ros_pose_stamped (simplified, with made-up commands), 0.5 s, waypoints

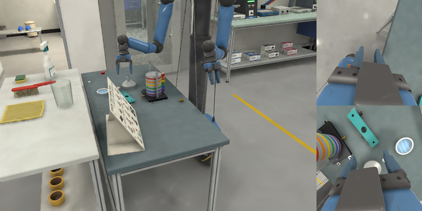R 499 -379 155, 26 12 -96, 40 -92 0, 81. L 486 255 170, 29 33 -90, 74 -67 -1, 34. Base. Camera 1976 510 822, -80 -35 -48, -39 92 -2
right_pose: {position: {x: 0.4991, y: -0.3793, z: 0.1552}, orientation: {x: -0.969, y: -0.203, z: -0.139, w: 0.031}}
right_gripper: {position: 0.0810}
left_pose: {position: {x: 0.4863, y: 0.2554, z: 0.1704}, orientation: {x: -0.891, y: -0.395, z: -0.205, w: 0.094}}
left_gripper: {position: 0.0338}
base: {forward: 0.0000, left: 0.0000, turn_left: 0.000}

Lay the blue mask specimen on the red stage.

right_pose: {position: {x: 0.5282, y: -0.4995, z: 0.0848}, orientation: {x: -0.926, y: -0.359, z: -0.109, w: 0.040}}
right_gripper: {position: 0.0735}
left_pose: {position: {x: 0.4865, y: 0.2551, z: 0.1702}, orientation: {x: -0.891, y: -0.395, z: -0.205, w: 0.094}}
base: {forward: 0.0000, left: 0.0003, turn_left: 0.000}
